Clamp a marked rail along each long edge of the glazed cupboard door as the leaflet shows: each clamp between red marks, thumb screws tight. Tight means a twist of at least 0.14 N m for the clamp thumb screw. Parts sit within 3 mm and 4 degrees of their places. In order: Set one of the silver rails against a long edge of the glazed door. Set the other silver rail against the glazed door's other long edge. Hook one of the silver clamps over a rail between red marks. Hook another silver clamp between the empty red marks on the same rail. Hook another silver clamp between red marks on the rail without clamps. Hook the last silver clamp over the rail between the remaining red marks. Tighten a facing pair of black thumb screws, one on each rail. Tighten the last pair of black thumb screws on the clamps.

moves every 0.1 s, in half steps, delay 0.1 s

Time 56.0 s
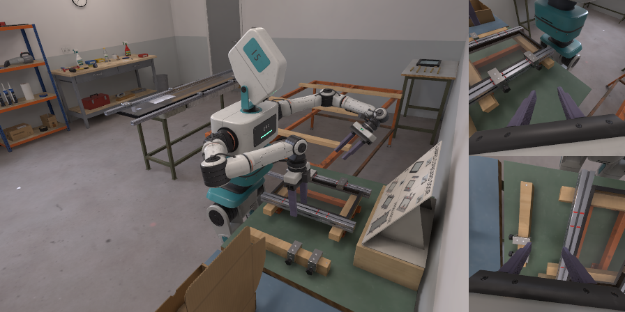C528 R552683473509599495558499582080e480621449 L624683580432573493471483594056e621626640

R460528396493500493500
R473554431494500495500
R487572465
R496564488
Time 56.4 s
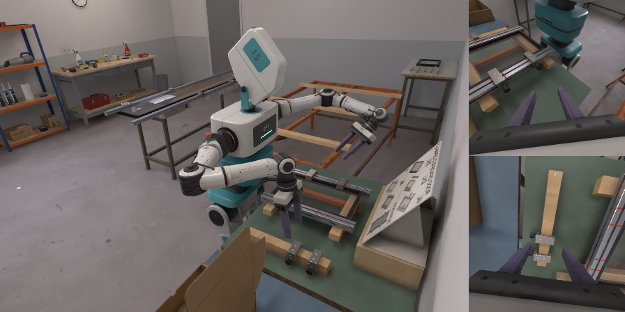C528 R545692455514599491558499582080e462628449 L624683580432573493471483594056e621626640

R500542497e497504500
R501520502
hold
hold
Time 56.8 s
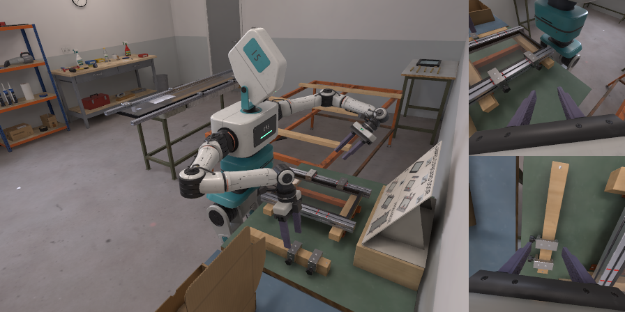C528 R545700454514598490558500582080e461630449 L624683580432573493471483594056e621626640

hold
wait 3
R502510499
R505522497
R505538494
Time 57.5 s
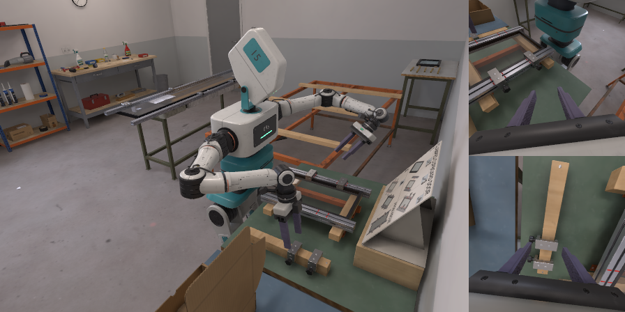C528 R545701454514598490558500582080e461630449 L624683580432573493471483594056e621626640

R507546493
R505542494
R505528497
R502514499
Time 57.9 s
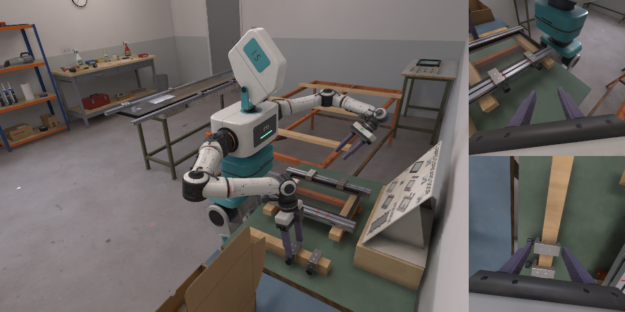C528 R546710452514599490558500582080e463633448 L624683580432573493471483594056e621626640

R500504500
hold
R500500500500500500475
hold
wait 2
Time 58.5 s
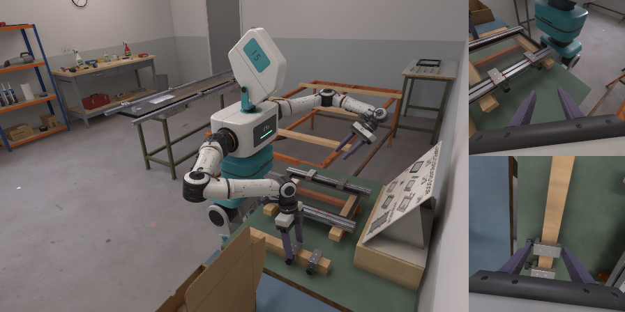C528 R546711452514598490558500582076e463633448 L624683580432573493471483594056e621626640

hold
hold
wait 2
R500486500
R500470500
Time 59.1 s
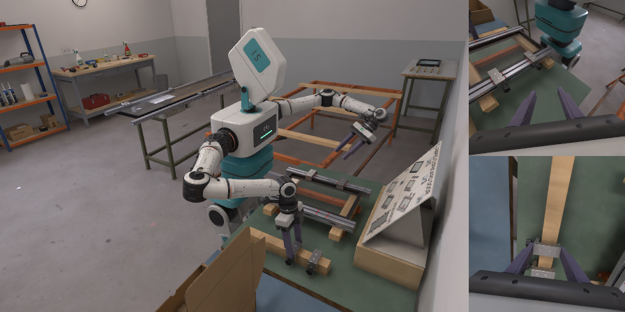C528 R546711452514598490558500582067e463633448 L624683580432573493471483594056e621626640

R501444502
R501424502
R501410509
R502412523e506470501
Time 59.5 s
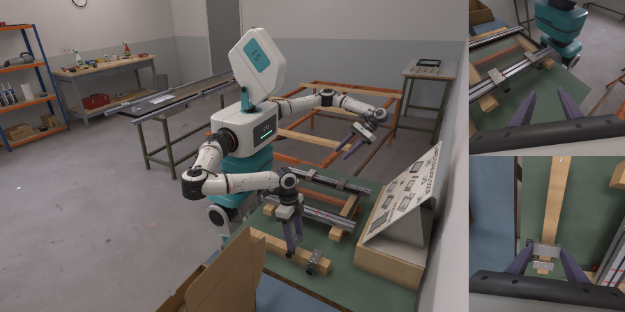C528 R547700452514598490558500582067e463631448 L624683580432573493471483594056e621626640

R502430558e516466501
R505454590
R504480610
R506494619
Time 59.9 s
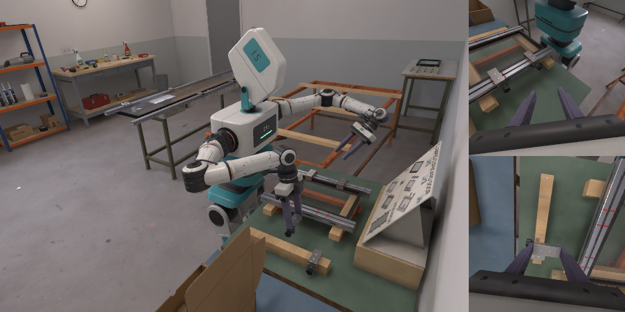C528 R547685464514598490558500582067e466624449 L624683580432573493471482594056e621626640

R505500624
R505500621
R506502609e584472514
R504502593e572472515
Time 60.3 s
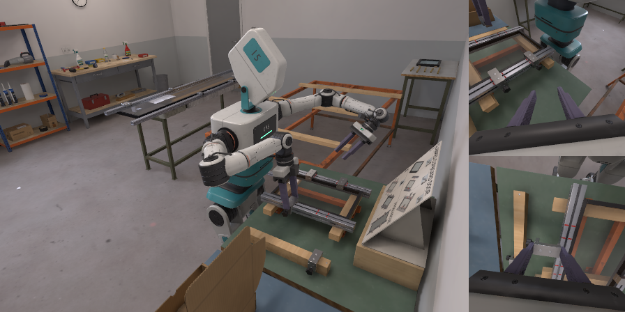C528 R548684490514598489558501582067e481619449 L624683580432573493471482594056e621626640

R502506562
R502510533
R500508514
hold
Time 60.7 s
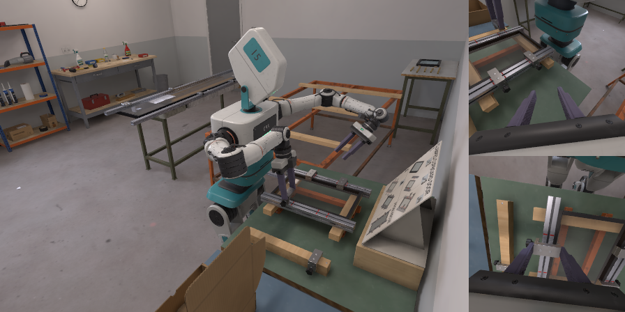C528 R549686505514598490558500582067e494616452 L624683580432573493471482594056e621626640

hold
hold
hold
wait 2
R500510500
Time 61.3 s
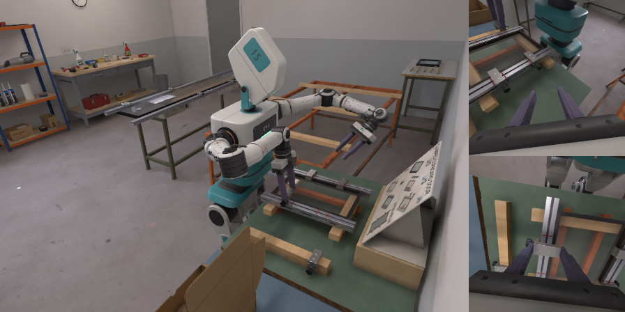C528 R549686505514599490558500582067e494616452 L624683580432573493471483594056e621626640

R498522501
R498532501
R500534500
R500528500
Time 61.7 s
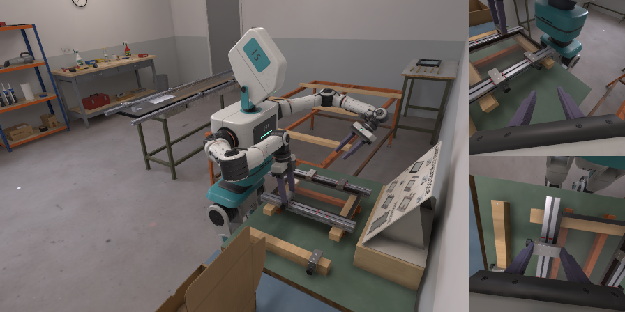C528 R549691505514599490558500582067e495618452 L624683580432573493471483594056e621626640

R500520500500500500510
R500510500
hold
hold
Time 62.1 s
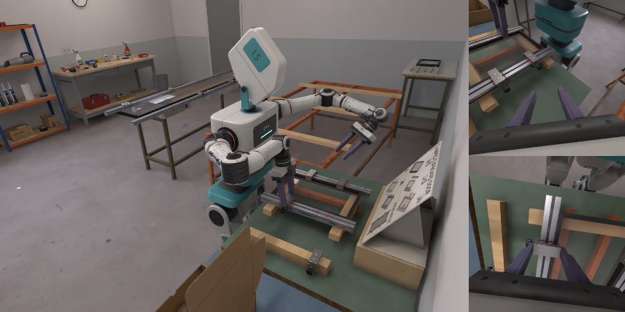C528 R549695505514599490558500582067e496621451 L624683580432573493471483594056e621626640

hold
hold
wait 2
R500486500
R500468497500500500503
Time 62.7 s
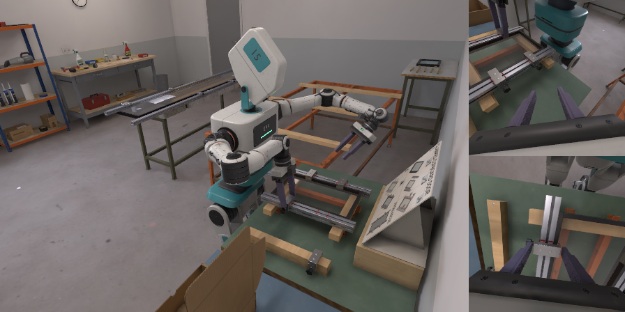C528 R549694505514598490558500582077e495620451 L624683580432573493471483594056e621626640

R504450478
R511440453
R517460417
R524486385e435514488
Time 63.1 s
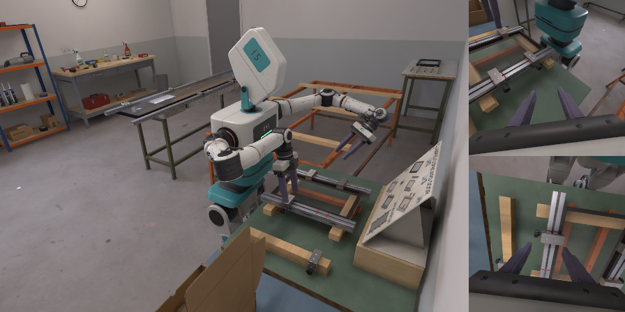C528 R550684498514598490558500582080e490617451 L624683580432573493471483594056e621626640

R527500368e439518490
R525502367e454518494
R527502368
R527504368
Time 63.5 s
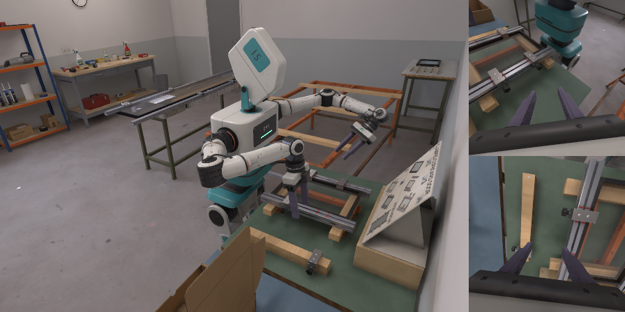C528 R556683470514599491558499582080e477621448 L624683580432573493471483594056e621626640

R525514377
R521528392
R516554425
R509574461
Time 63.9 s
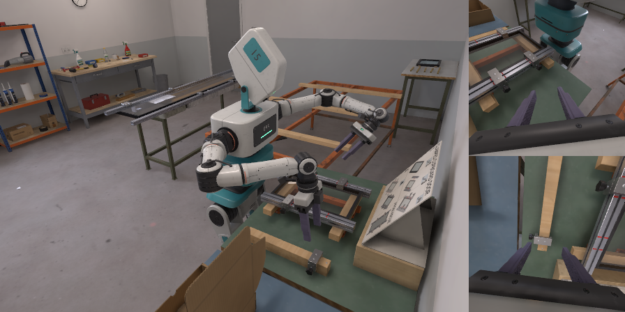C528 R560689444514599491558499582080e476626448 L624683580432573493471483594056e621626640

R504566488
R502544499
R501520502
R501506502
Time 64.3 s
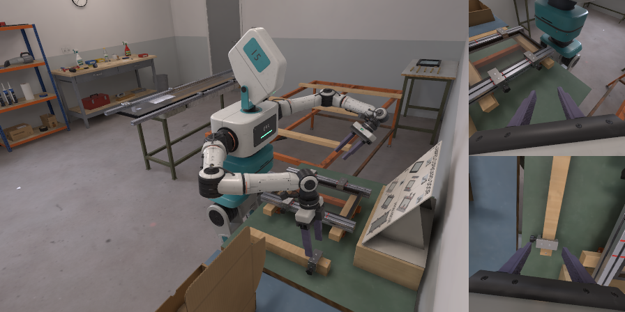C528 R561700442514599490558500582080e476630447 L624683580432573493471483594056e621626640

hold
hold
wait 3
R502510499
R503522498e500500500
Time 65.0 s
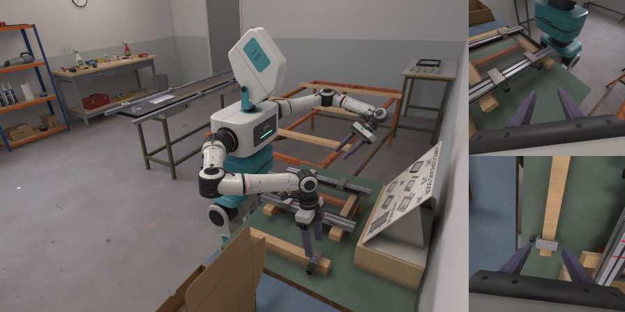C528 R561700442514598490558500582080e476630447 L624683580432573493471483594056e621626640

R505538494
R507546493
R505542497
R505528497
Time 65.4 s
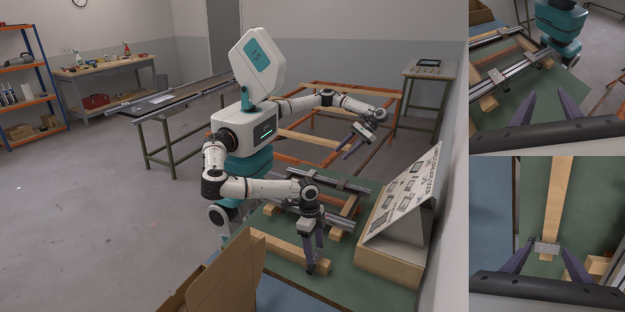C528 R562708441514599490558500582080e478632447 L624683580432573493471483594056e621626640

R503514498
hold
hold
R498500501500500500475
hold
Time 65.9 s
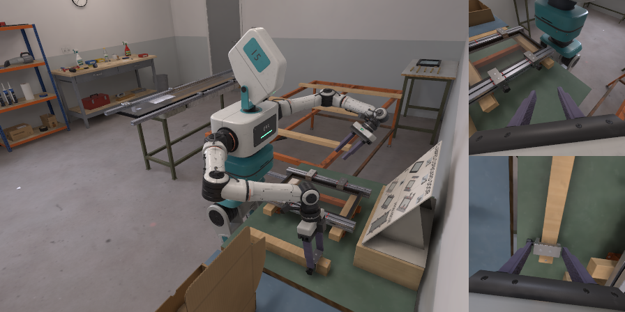C528 R563711441514598490558500582080e479633447 L624683580432573493471483594056e621626640

R500500500
hold
hold
hold
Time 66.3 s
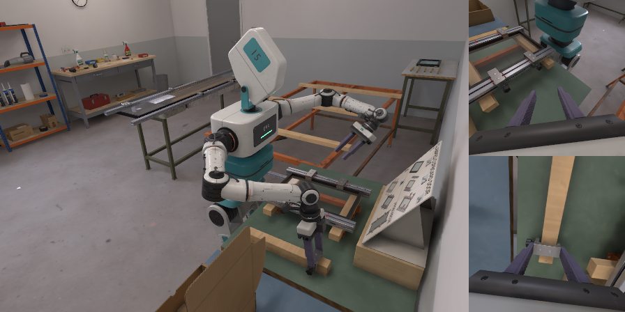C528 R563711441514599490558500582066e479633447 L624683580432573493471483594056e621626640

hold
hold
R500484500
R500466500
R500438500
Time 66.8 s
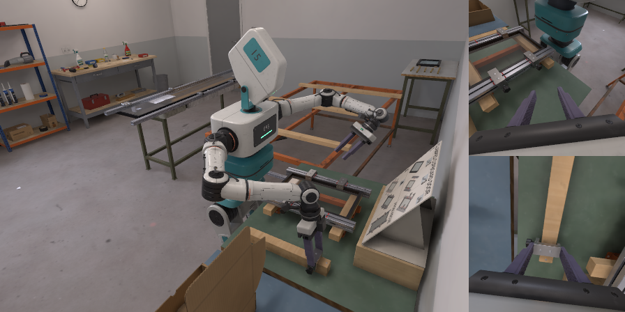C528 R563709441514599490558500582066e479633447 L624683580432573493471482594056e621626640

R501416502
R506404515
R513408532e513460505
R529436568
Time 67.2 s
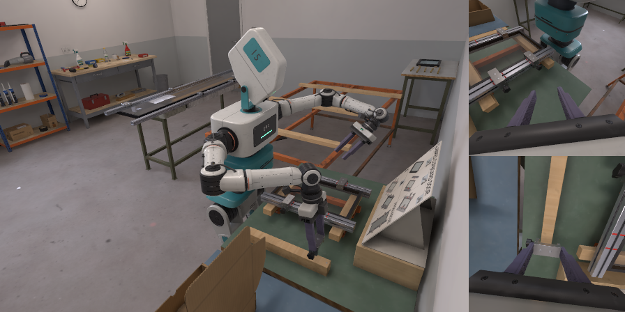C528 R564689444514598490558500582066e479625448 L624683580432573493471482594056e621626640

R539466600
R545488618
R546496620
R543500612e571484521
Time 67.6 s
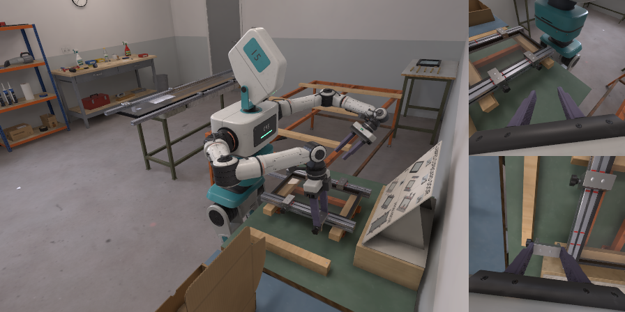C528 R573684468514598489558501582066e493621451 L624683580432573493471482594056e621626640

R538502595e562484522
R526506565
R513510535
R505508514
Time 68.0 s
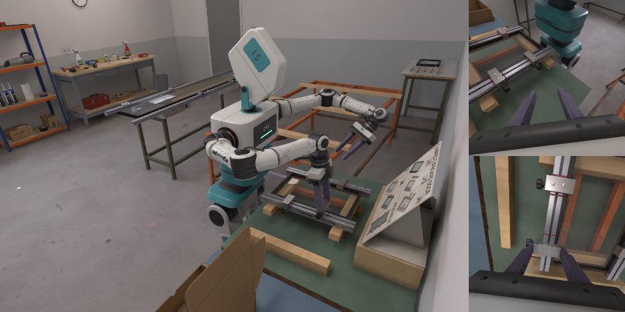C528 R579685482514599489558501582066e503619454 L625683580432573493471483594056e621626640

hold
hold
hold
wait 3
R500510500
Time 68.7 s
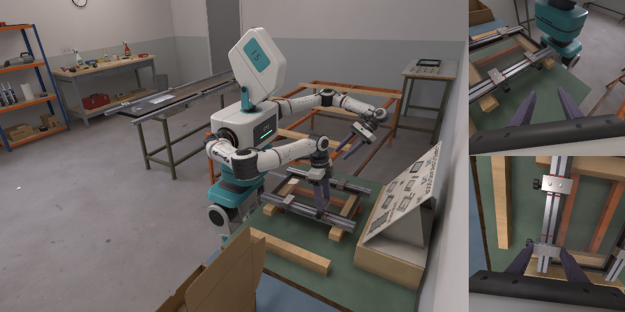C528 R579686483514599490558500582066e504619454 L624683580432573493471483594056e621626640

R498522501
R498532501
R500534500
R500530500
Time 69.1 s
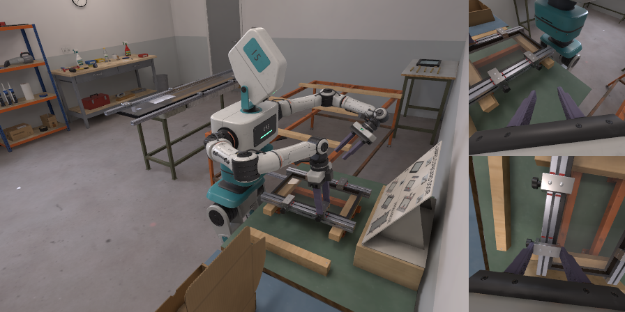C528 R579690484514599490558500582066e504621454 L624683580432573493471483594056e621626640

R498520501500500500510
R498510501
hold
R500500500
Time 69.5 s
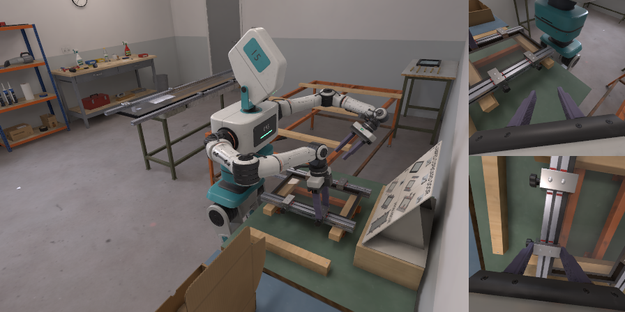C528 R579695484514599490558500582076e504624454 L624683580432573493471483594056e621626640

hold
hold
R500488500 L498502494502494506484
R500474500502500499464 L498506487505486514500
R497462500509506496500 L497508482508480521500
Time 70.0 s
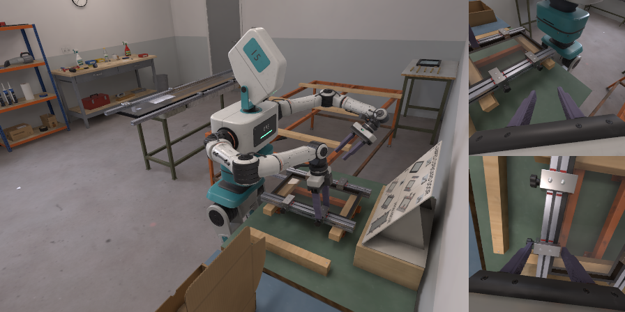C528 R579693484514598490558500582076e504623454 L624683579430571491469481593056e621626640

R492462499520512493500 L497510478509474526500
R487478495532518490500 L495512472510468532500
R481498494544524486500 L495514465513462540500
R480508492550528484500 L497514461516458543500
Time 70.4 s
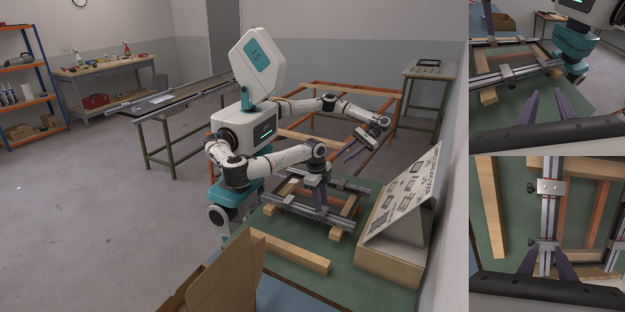C528 R576687483522597510567477571040e491626449 L623686572417552477454462581040e622634634

R480510492552530483500 L498514460514456544500
R480508492552530480500e401540492 L501514460513456542500
R481506491553530482500e406534498 L501516460513458542500
R480504489553530482500 L504516460514458544500
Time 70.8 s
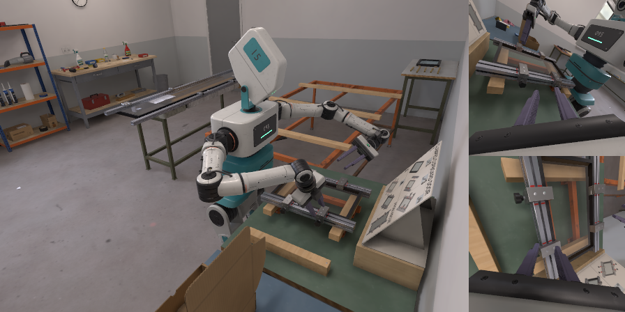C528 R572689481541582539574445538040e470635447 L623689564415527454448438559040e622644634

R481504487552530483500 L505518459516458543500
R481502487552528483500 L507516461515458541500e489522533
R481502487550528481500 L508516463513458542500e488520535
R481502484550530481500 L506518464513460540500e488516538
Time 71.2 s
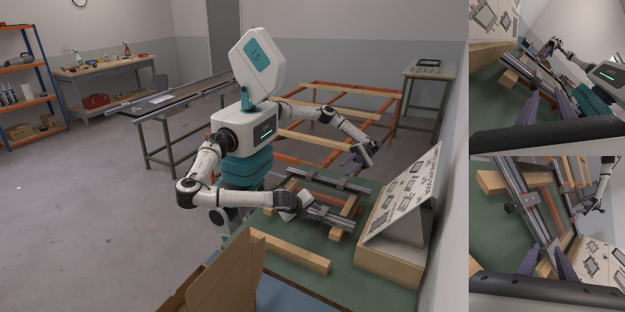C528 R568690478558560555571429502040e457640450 L624692556426510434455419538040e621649638

R484500482549528482500 L505518465512466534500e489512533
R494508485541522485500 L496520466507476524500
R506518488530518491500 L488522466505486514500
R521528492518510494500 L486518470503492505500
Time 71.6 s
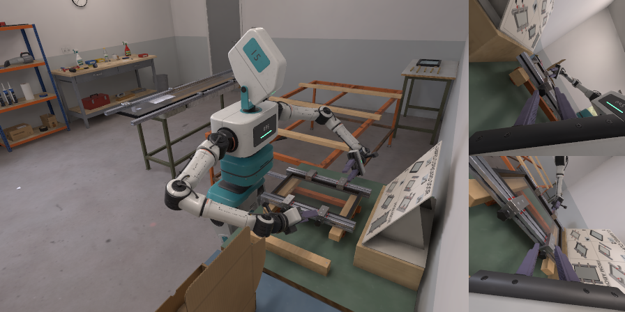C528 R566692474576532557558427463040e446645453 L624697547441500419469407522040e618653644

R530532498 L485512476
R527530500 L491508487500500500500
R520524501 L498504497
R512514499
